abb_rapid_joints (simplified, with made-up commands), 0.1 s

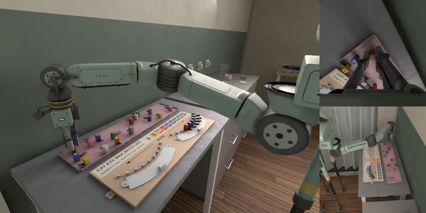R joints 4 105 -98 61 -73 91 1, 805 292 30, 0 0 -100, 82 -57 0, 15. Torso joints 556. Base. Camera 243 509 391, 56 -74 -38, -79 -61 1
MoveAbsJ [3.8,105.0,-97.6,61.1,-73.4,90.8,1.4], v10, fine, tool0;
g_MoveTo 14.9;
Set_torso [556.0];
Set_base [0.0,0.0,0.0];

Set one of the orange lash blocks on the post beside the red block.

g_MoveTo 8.7;
Set_base [-0.1,0.0,0.0];
